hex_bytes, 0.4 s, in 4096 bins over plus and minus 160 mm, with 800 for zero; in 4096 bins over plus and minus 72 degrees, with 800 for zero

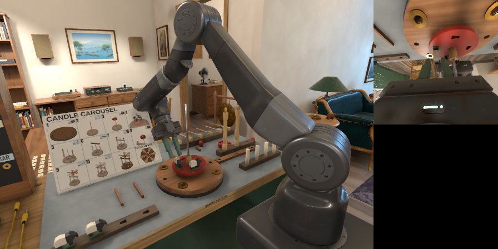R -58 337 692, 32 79 -52, 85 0 52, 25. Base. Camera 1319, -1 31 95, 100 4 0

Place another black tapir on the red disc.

6604D485F9107D0943BFE800800800
